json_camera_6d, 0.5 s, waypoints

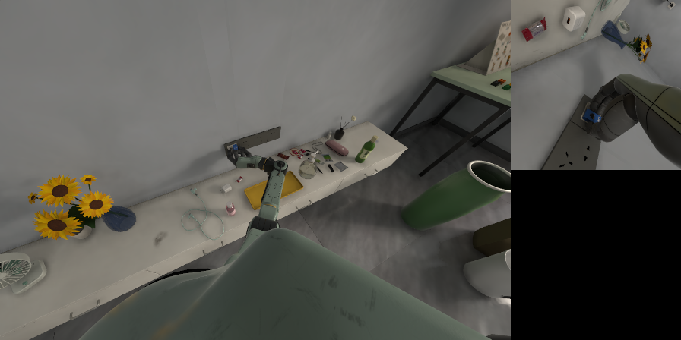R -103 -106 916, -49 -71 50, -87 40 -29, 29, tips 19 32 148, 31 81 150, 8 79 150, -13 52 68. Base. Head -59 52. Camera 840, 0 -62 -78
{"arm": {"position": [-0.103, -0.106, 0.916], "rotation": [-0.007, 0.581, 0.814, -0.869, 0.399, -0.292], "gripper": 0.029, "thumb": [0.019, 0.032, 0.148], "index": [0.031, 0.081, 0.150], "middle": [0.008, 0.079, 0.150], "ring": [-0.013, 0.052, 0.068]}, "base": [0.000, 0.000, 0.000], "head": [-1.033, 0.901]}

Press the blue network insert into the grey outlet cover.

{"arm": {"position": [-0.101, -0.103, 0.914], "rotation": [-0.008, 0.580, 0.814, -0.869, 0.399, -0.294], "gripper": 0.033, "thumb": [0.019, 0.028, 0.149], "index": [0.031, 0.080, 0.150], "middle": [0.008, 0.079, 0.150], "ring": [-0.013, 0.051, 0.070]}, "base": [0.000, 0.000, 0.000], "head": [-1.030, 0.901]}
